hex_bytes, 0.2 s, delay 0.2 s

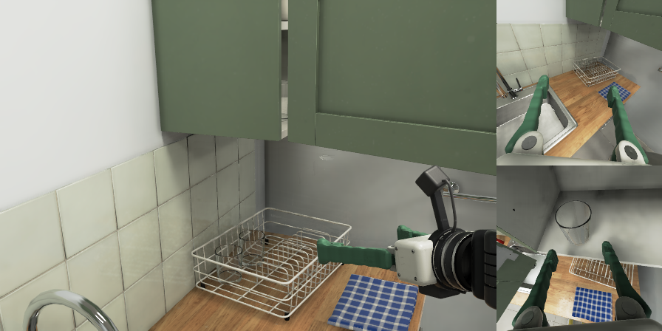R 147 169 1178, -75 65 12, 16 0 99, 95. L 162 307 631, -39 30 87, 92 5 40, 124. Camera 742, -1 28 96, 100 2 0

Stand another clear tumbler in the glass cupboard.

5FF8819217E27F48273B0800801800800800800000
